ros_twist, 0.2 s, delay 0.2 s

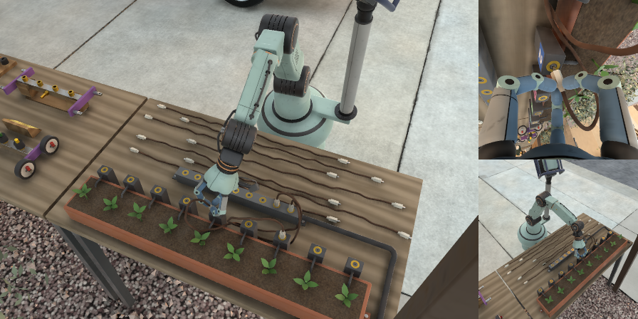R 595 -11 975, 36 -22 -91, 89 -20 40, 9, tips 0 -12 130, 13 8 133, -10 4 134. Base. Camera 1095 350 1908, -57 -30 -77, -43 90 -3

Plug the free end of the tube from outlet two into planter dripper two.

twist: {linear: {x: -0.023, y: 0.038, z: 0.000}, angular: {x: 0.31, y: 0.01, z: 0.03}}
gripper: {position: 0.000}
thumb: {thumb_x: 0.000, thumb_y: 0.000, thumb_z: 0.000}
index: {index_x: 0.000, index_y: 0.000, index_z: 0.000}
middle: {middle_x: 0.000, middle_y: 0.000, middle_z: 0.000}
cmd_vel: {linear: {x: 0.000, y: 0.000}, angular: {z: 0.00}}
